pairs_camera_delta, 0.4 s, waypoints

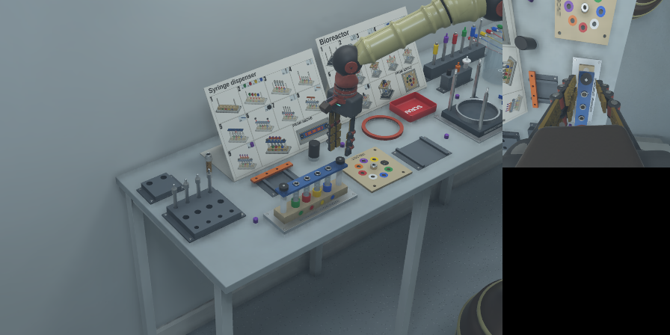R 259 -63 2245, 1 80 60, 71 42 -57, 38. Base. Camera 1460, -1 -81 -59

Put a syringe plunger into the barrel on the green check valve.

position x=+1 y=-1 z=+0 | base forward=+0 left=+5 turn_left=+0.0
